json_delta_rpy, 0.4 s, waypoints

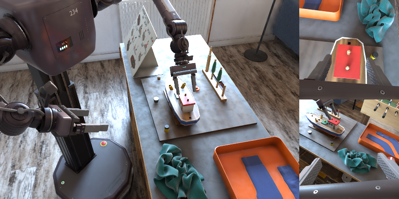R 407 -177 402, 34 79 -52, 94 -21 28, 110. L 463 306 193, 49 -42 -76, -65 -76 0, 68. Base. Camera 827 -464 945, -43 58 -69, 81 59 -1

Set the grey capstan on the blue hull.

{"right": {"position": {"x": -0.8, "y": -0.5, "z": 0.3}, "rotation": {"roll": 0.0, "pitch": -0.1, "yaw": 0.0}}, "left": {"position": {"x": -26.1, "y": 0.9, "z": 13.5}, "rotation": {"roll": 0.6, "pitch": 0.3, "yaw": 13.9}, "grip": 0.43}, "base": {"forward": 0.0, "left": -0.1, "turn_left": 0.0}}
